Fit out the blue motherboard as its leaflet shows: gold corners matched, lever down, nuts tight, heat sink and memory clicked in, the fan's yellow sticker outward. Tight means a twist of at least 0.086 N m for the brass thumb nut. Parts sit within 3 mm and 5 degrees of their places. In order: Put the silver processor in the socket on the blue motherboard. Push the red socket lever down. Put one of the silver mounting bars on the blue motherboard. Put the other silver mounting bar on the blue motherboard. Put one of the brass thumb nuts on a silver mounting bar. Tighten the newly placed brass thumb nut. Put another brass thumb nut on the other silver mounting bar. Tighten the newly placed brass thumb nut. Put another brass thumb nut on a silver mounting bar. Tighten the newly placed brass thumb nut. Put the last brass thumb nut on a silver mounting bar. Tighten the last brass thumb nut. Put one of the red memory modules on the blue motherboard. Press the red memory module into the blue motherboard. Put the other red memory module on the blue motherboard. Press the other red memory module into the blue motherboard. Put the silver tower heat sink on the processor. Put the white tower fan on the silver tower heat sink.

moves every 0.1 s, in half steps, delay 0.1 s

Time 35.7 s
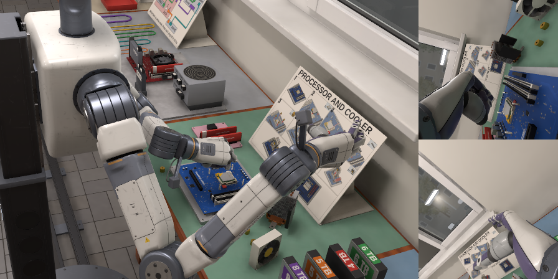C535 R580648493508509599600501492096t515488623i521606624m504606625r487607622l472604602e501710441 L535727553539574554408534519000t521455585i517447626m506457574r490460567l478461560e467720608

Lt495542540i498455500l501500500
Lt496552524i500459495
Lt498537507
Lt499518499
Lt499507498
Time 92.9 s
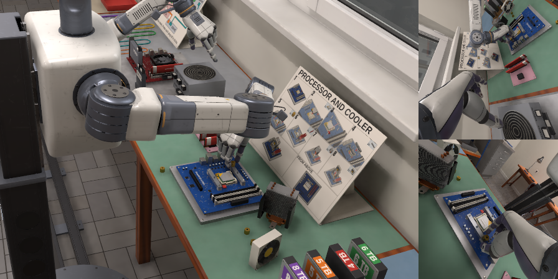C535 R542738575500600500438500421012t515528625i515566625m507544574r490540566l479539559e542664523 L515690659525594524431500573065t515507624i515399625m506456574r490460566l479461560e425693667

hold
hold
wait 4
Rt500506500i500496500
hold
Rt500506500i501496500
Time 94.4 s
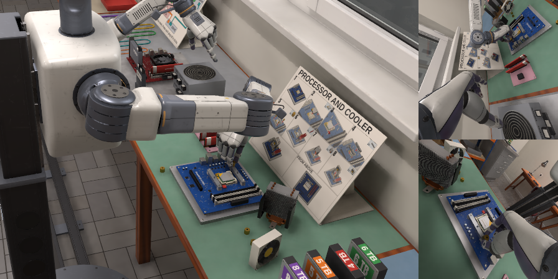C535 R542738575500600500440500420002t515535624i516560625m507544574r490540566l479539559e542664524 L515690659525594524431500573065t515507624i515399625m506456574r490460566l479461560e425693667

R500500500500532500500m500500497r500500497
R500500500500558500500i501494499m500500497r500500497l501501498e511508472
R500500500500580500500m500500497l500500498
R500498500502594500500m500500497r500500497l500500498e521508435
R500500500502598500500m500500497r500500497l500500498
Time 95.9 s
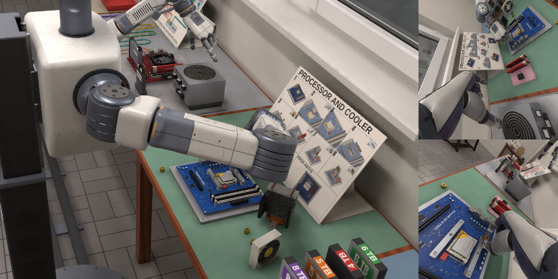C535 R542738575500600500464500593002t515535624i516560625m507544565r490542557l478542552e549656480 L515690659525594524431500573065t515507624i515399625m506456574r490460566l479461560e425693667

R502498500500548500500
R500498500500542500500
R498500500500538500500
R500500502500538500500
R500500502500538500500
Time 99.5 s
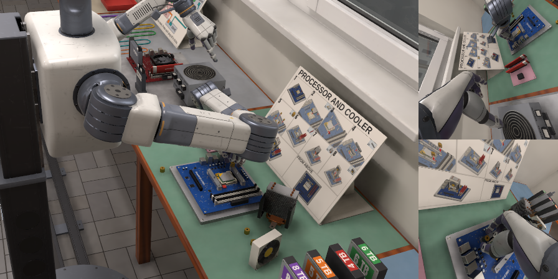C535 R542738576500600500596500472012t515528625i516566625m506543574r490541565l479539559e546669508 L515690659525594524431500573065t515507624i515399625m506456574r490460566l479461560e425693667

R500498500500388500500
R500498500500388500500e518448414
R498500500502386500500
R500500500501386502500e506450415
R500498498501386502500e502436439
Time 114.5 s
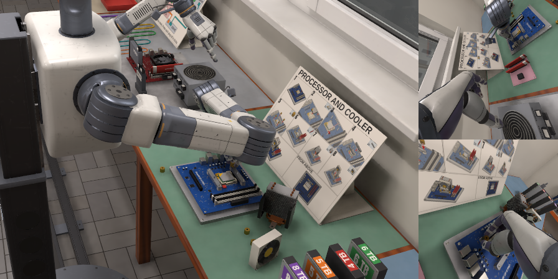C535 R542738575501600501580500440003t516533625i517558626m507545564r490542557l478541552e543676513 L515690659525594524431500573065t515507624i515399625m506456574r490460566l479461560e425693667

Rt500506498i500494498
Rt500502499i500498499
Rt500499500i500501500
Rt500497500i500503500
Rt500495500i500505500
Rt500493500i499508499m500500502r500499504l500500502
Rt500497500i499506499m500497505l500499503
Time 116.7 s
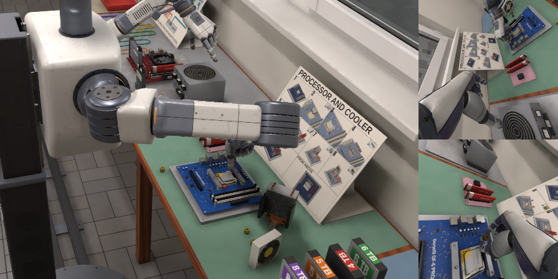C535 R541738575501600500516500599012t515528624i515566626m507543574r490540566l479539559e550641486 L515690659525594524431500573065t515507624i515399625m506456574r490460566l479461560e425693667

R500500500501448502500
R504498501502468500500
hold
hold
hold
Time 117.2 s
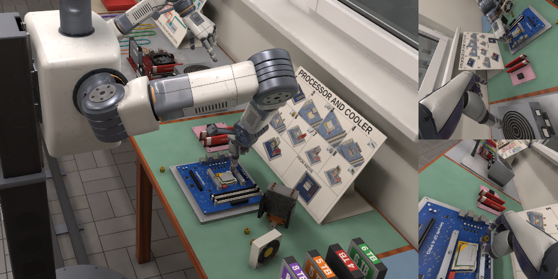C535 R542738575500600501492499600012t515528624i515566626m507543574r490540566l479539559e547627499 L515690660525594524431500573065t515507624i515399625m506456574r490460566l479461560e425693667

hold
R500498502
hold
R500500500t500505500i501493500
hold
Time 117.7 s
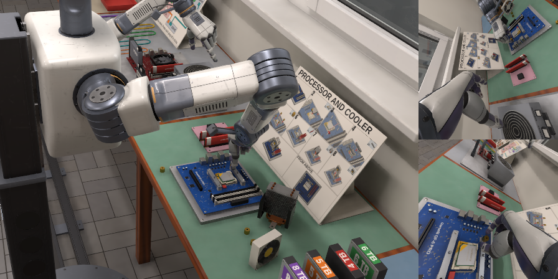C535 R542738575500600501492499600010t515529624i515565626m507543574r490540566l479539559e547627500 L515690659525594524431500573065t515507624i515399625m506456574r490460566l479461560e425693667

Rt500505500i501493500
Rt500505500i501493500
Ri500498499
Rt500502499i500495498
Rt501507498i501491497m500500498r500500498l500500499
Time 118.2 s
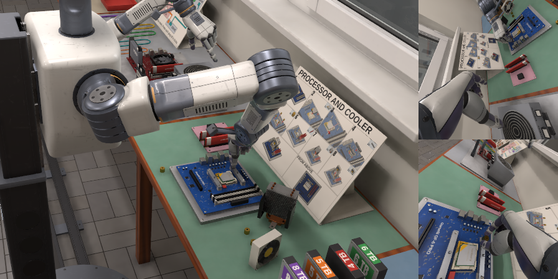C535 R542738575500600501492499600003t515533625i516559626m507543574r490540566l479539559e547627500 L515690659525594524431500573065t515507624i515399625m506456574r490460566l479461560e425693667

Ri501490497m500500497r500500497l500500497
R500500500500504500500t500507498m500500497
R496502501500522500500m500500497r500500497l501500497
R496502499500546500500m500500497r500500497
R503500497500572500500t502508498i501494498m500500497l501501498e512638398 Le500500500
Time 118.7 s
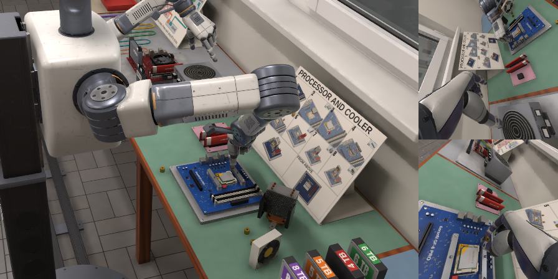C535 R540738576500600500508500600002t514533624i516556625m507544570r490540561l479539555e550640487 L515690660525594524431500573065t515507624i515399625m506456574r490460566l479461560e425693667

R507498496500590500500t502508498i501494498m500500497r500501497l500501498
R506498499500600498500t502506498i502491497m500500497e496592491
R506500499500606498500i501491497m500500497r500501498l500501498
R505500497500606500500t500505498m500501498e496556559
R503500497500606500500r500501499
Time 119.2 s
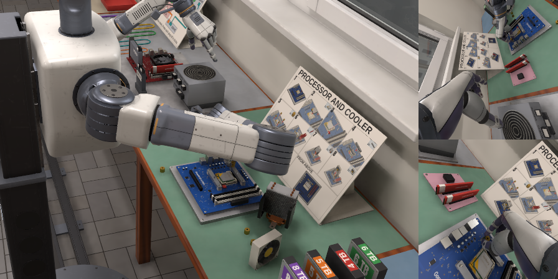C535 R541738576499600501582500558001t517535624i516558626m507544565r490541558l479541553e549663486 L515690660525594524431500573065t515507624i515399625m506456574r490460566l479461560e425693667

R503500497498604500500e491540584
R501500496498604500500e487530589
R499500496498604500500
R499500496498604501500e481522582
R497500495498588501500e483510566
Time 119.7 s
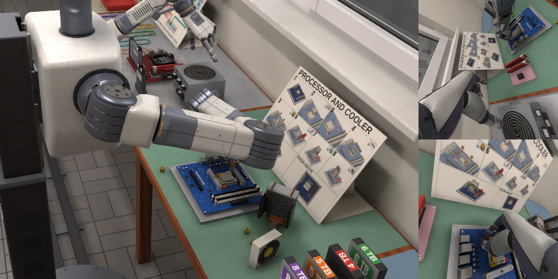C535 R542738576500600502595501468002t517534624i516557625m507545565r490542558l479541552e545673507 L515691660525594524431500573065t515507624i515399625m506456574r490460566l479461560e425693667

R497498497498566500500
R495500497498538501500
R495500497t498507498i501492498r500501499
hold
hold
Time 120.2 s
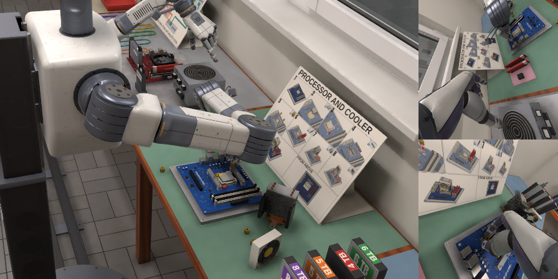C535 R542738576501600501580500439002t517534624i516557626m507545565r490542557l479541552e543675513 L515691660525594524431500573065t515507624i515399625m506456574r490460566l479461560e425693667

Rt498505499i501494498
Rt499502499i500498499
Rt500499500i500501500
Rt500497500i499503500
Rt499495500i499505500
Rt499493500i499508499m500500502r500498503l500499502
Rt498496500i499507499r500497504
Rt499499500i500504500m500498505r500498507l500499505
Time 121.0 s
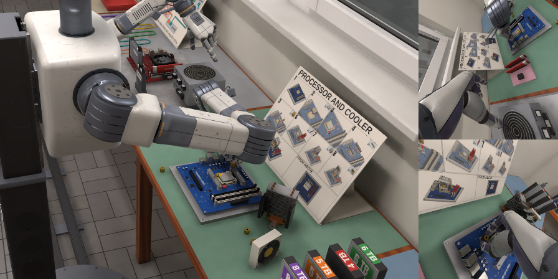C535 R541738575500600501580500440014t516527624i515566625m507545566r490540560l479540554e543675513 L515690659525594524431500573065t515507624i515399625m506456574r490460566l479461560e425693667

R500500500500498500500t499501500i500500501m500499504l500499504
R500500500500478500500i500499500l500499504
R502500500500450500500m500500502r500500502
R502500500500422498500m499500502e522458458
R500500500500400498500m499500502l501500501
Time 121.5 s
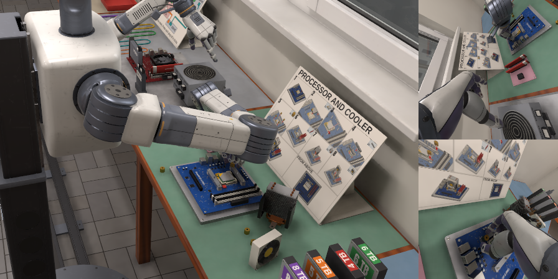C535 R542738575500600501592500461012t516528624i515566625m507543571r490540565l478539559e546670508 L515690659525594524431500573065t515507624i515399625m506456574r490460566l479461560e425693667

R498498500500388500500m500500502e524444423
R499498498500386500500m500500502
R500498498500386500500m500500502e512448413
R500500500500386500500e507446419
R500500500502386500500e502442431
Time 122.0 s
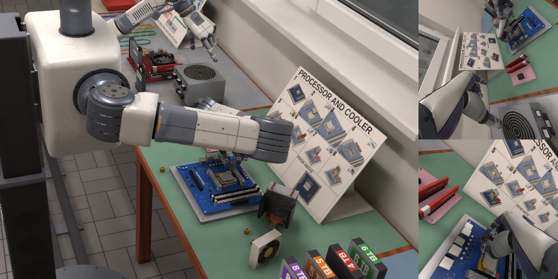C535 R542738575501600500582500557012t515528624i515566625m506543574r490540566l479539559e550656488 L515690659525594524431500573065t515507624i515399625m506456574r490460566l479461560e425693667

R498500500502388500500
R500498500502404500500e499420498
R501498502501422502500
R499500504501432502500
R503496503502446500500
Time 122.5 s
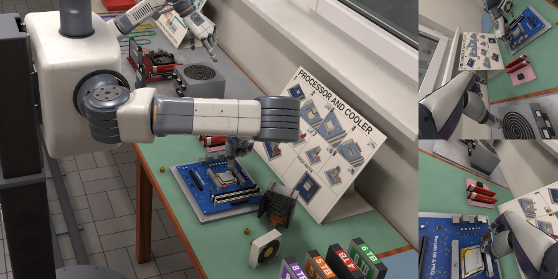C535 R541739575500600500510500600012t515528624i515566625m506543574r490540566l479539559e549635491 L515690659525594524431500573065t515507624i515399625m506456574r490460566l479461560e425693667

R506496501502472499500
hold
hold
hold
hold
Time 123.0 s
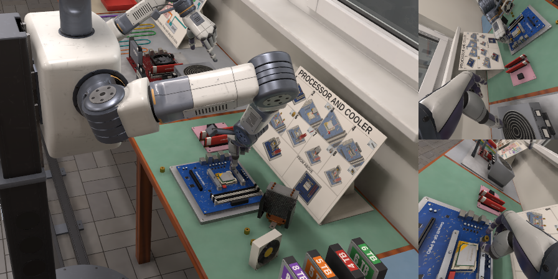C535 R542738575501600501491499600012t515528624i515566625m506543574r490540566l479539559e547628498 L515690659525594524431500573065t515507624i515399625m506456574r490460566l479461560e425693667

hold
hold
Rt499504500i500496500
hold
Rt500504500i500495500
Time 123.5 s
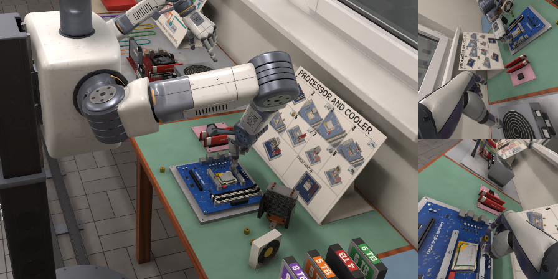C535 R542738575501600501491499600008t515530624i515564625m506543574r490540566l479539559e547628499 L515690659525594524431500573065t515507624i515399625m506456574r490460566l479461560e425693667

Rt500504500i500495500
Ri500495500
Rt500501500i501495500
Rt500502499i500498499
Rt501506498i501494498m500500498r500501498l500500499
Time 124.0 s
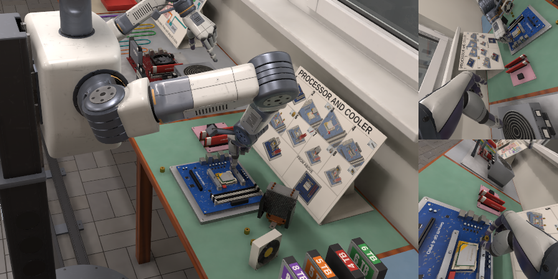C535 R541738575501600501491499600004t515532624i516560626m506543574r490540566l479539559e547628499 L515690659525594524431500573065t515507624i515399625m506456574r490460566l479461560e425693667

R500502500500504500500t501507498i501493497m500500497r500500497l500500497
R498502501502522500500t501507498i501493498m500500497
R498502501502546500500m500500497r500500497l501500497e521614394
R500500498500572502500t501508498i501496499m500500497r500500497
R504498499500590500500m500500497r500500497l500501498e499624442
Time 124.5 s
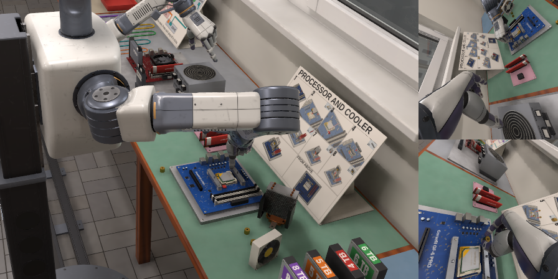C535 R541738575500600501530499595002t515535624i516559625m506544569r491540561l479539555e550647483 L515690659525594524431500573065t515507624i515399625m506456574r490460566l479461560e425694667

R504498499500600500500t502506499m500500497r500500497l500501498e496596491
R504500501502606500500t501504499i500493498m500500497e497572530
R502500500502606500500m500500497r499501498l500501498
R502500499500604500500e495548575
R500500498500604500500
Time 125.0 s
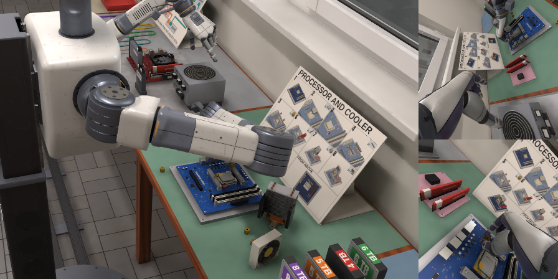C535 R542738576500600503595499532002t516534624i516558625m506544565r490540558l478541552e549666490 L515690659525594524431500573065t515507624i515399625m506456574r490460566l479461560e425693667

R499500498498604500500t499504499i500496499m500501499r500502500e485546583
R499500498498602501500t499503499i500497499m500500501l500500501
R499500498498602501500t499503499r500501501e480528577
R499500498500586502500t499504499i501495498e483512564
R499500498500564502500i501493498e487504546
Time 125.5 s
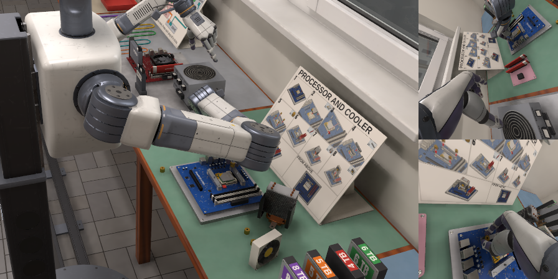C535 R542738576501600502589500454002t516534624i516559625m506544566r490542559l478541553e544675509 L515691660525594524431500573065t515507624i515399625m506456574r490460566l479461560e425693667

R497500497498538501500t499505499m500501499r500500499
Rl501500499
R496500499500502500500
Rm500500499
Rr500501499
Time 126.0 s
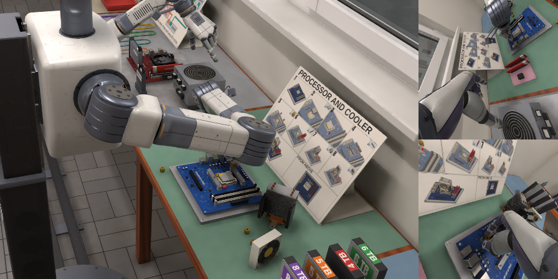C535 R542738576502600502579500439002t516535624i516559626m506545565r490542558l479541553e543676513 L515690659525594524431500573065t515507624i515399625m506456574r490460566l479461560e425693667

Rt500504499i501494498
Rt500501499i500498499r499500500
Rt500499500i500501500m500500501r500499500
Rt500497500i500503500
Rt499495500i499504500
Rt499494500i499505499m500500502r500499502l500499502
Rr500498503
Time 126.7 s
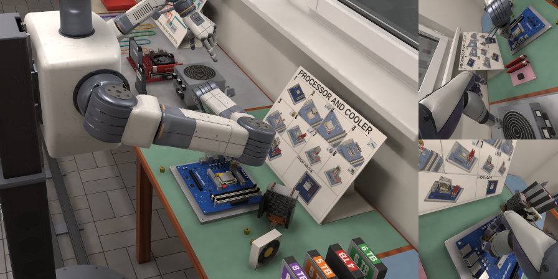C535 R541738575501600502580500439010t515530624i515564625m507545566r490541558l479541553e543676513 L515690659525594524431500573065t515507624i515399625m506456574r490460566l479461560e425693667

Rt500498500i500502500m500498505r500499506l500499505
Re501494502
Rm500499504l500499504e505480505
Rr500500502l500500502e508466510
R500500500500498500500m500500502r500500502e508460510
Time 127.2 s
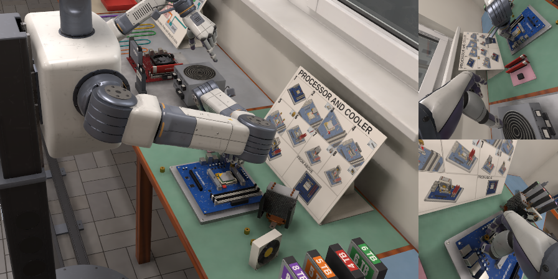C535 R541738575501600502580500440012t515528624i515567625m507543572r490540564l478539559e544672514 L515690659525594524431500573065t515507624i515399625m506456574r490460566l479461560e425693667

R500500500500480500500m500500502l501500501e508466502
R500500500500454500500
R500500500498424500500m499501501
R502498499498402500500
R500498498500390498500m500501501
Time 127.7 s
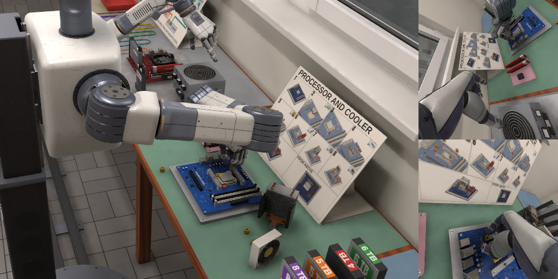C535 R542738576501600501599499485012t515528624i515566625m506543574r490540566l479539559e548664507 L515690659525594524431500573065t515507624i515399625m506456574r490460566l479461560e425693667

R498500500500386498500e518454414
R498500500500386498500
R500498500500386498500e506446421
R500498500500384498500
R500500500500384500500e498426463
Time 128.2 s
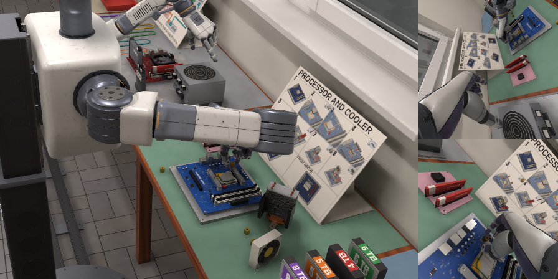C535 R541738576502600501563498577012t515528624i515566625m507544574r490540566l479539559e550651487 L515690659525594524431500573065t515507624i515399625m506456574r490460566l479461560e425694667

R500500500500392500500
R501498502502402500500e487388556
R503498505502420499500
R507492506502452499500
R504496501500474500500e491472531
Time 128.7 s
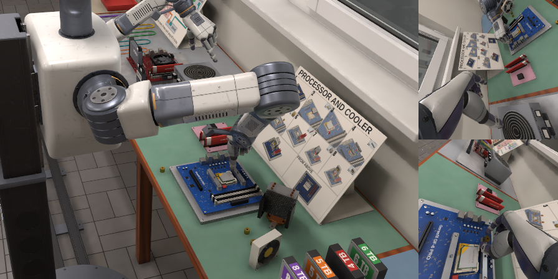C535 R541738576502600502491498600013t516527624i515566625m507544574r490540566l479539559e547628498 L515691660525594524431500573065t515507624i515399625m506456574r490460566l479461560e425693667

R501502494498484501500
R501504494498484501500e500502508
R500502500500486500500
R500500502500486500500
R500500500500486500500
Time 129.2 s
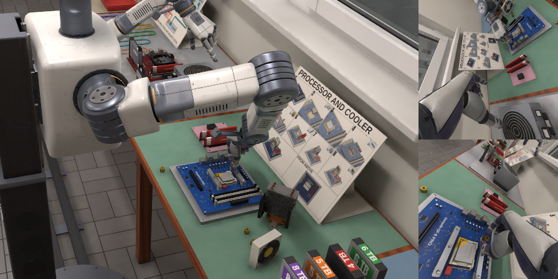C535 R541738576501600502476498597013t516528624i515566625m507544574r490540566l479539559e547628499 L515690659525594524431500573065t515507624i515399625m506456574r490460566l479461560e425693667

R500500500500486500500e501508502
R500500500500486500500
R500500500500486500500
R500500500500486500500
R500500500500486500500
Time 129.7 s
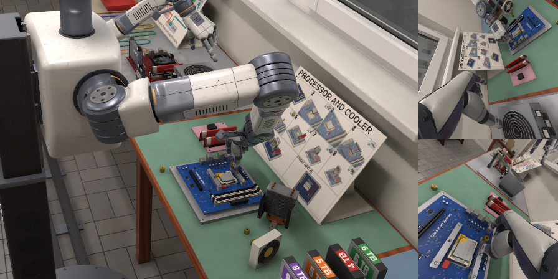C535 R541738575501600502465498594013t516528624i515566625m507544574r490540566l479539559e547629500 L515690659525594524431500573065t515507624i515399625m506456574r490460566l479461560e425693667

R500500500500486500500
R500500500500486500500
R500500500500486500500
R500500502500464500500e503516507
R499498504500426498500e508546508
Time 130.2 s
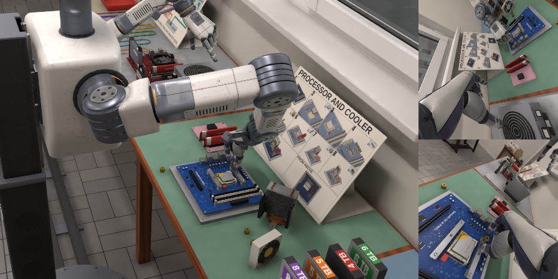C535 R541738576501600502448498585013t516528624i515566625m507544574r490540566l479539559e547631501 L515690659525594524431500573065t515507624i515399625m506456574r490460566l479461560e425693667

R500500502499398498500e511576513
R505502497499388498500e508590527
R505502497499386498500e497574549
R500500498499386498500e489566565 Le502502499
R498500501497386497500e481554574 Le502502499
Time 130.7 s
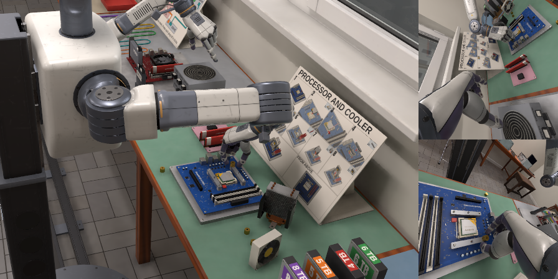C535 R542738575501600503400501505013t516528624i515566625m507544574r490540566l479539559e548650510 L515690659525594524431500573065t515507624i515399625m506456574r490460566l479461560e425694667

R500500502497384497500
R500500502499394498500
R498500501499416498500
R498500501498438500500
R498502500498454501500
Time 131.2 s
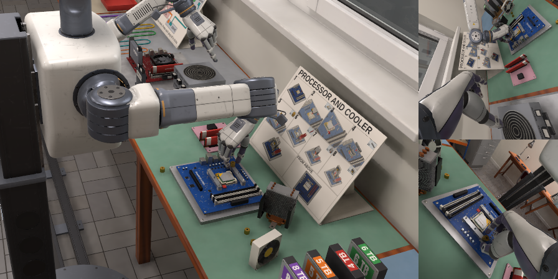C535 R541738575501600502430502429013t516528624i515566625m507544574r490540566l479539559e542653526 L515690659525594524431500573065t515507624i515399625m506456574r490460566l479461560e425693667

R500502500498472501500
R500500500498488500500
hold
R500500500
hold
hold
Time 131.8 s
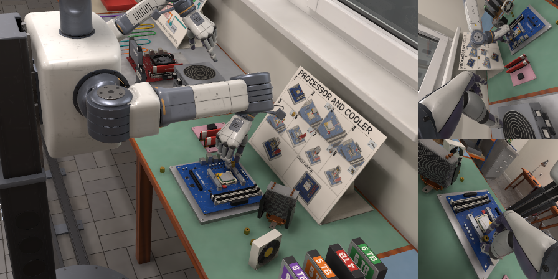C535 R542738575500600501439501420013t516528624i515566625m507544574r490540566l479539559e541653528 L515690659525594524431500573065t515507624i515399625m506456574r490460566l479461560e425694667

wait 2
Rt500504500i500495500
hold
Ri500495500
Rt499503500i500495500
Rt499503500i500495500
Rt500503500i501494500
